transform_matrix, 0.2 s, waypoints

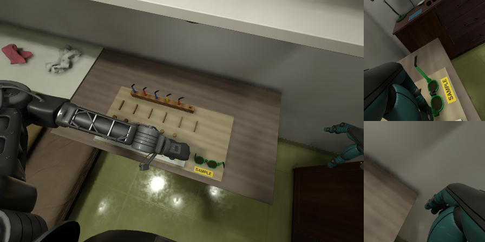R 449 -409 341, 0 0 -100, 100 0 0, 96, tips 15 -12 123, 21 106 124, 4 106 125, -13 107 122. L 294 52 166, 0 0 -100, -18 98 0, 0, tips 15 -39 124, 17 -50 125, 6 -44 71, -10 -41 63. Base. Head 17 69. Camera 213 17 821, 35 11 -93, 30 -96 0
right matrix: 0.000 1.000 0.000 0.449 1.000 0.000 0.000 -0.409 0.000 0.000 -1.000 0.341; gripper: 0.096; thumb: 0.015 -0.012 0.123; index: 0.021 0.106 0.124; middle: 0.004 0.106 0.125; ring: -0.013 0.107 0.122
left matrix: -0.983 -0.182 0.000 0.294 -0.182 0.983 -0.004 0.052 0.001 -0.004 -1.000 0.166; gripper: 0.000; thumb: 0.015 -0.039 0.124; index: 0.017 -0.050 0.125; middle: 0.006 -0.044 0.071; ring: -0.010 -0.041 0.063
base: 0.000 0.000 0.000
head: 0.301 1.201

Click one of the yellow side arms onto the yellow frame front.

left matrix: -0.983 -0.182 0.000 0.300 -0.182 0.983 -0.003 0.051 0.000 -0.003 -1.000 0.164; thumb: 0.016 -0.047 0.122; index: 0.018 -0.043 0.122; middle: 0.006 -0.044 0.070; ring: -0.010 -0.041 0.062
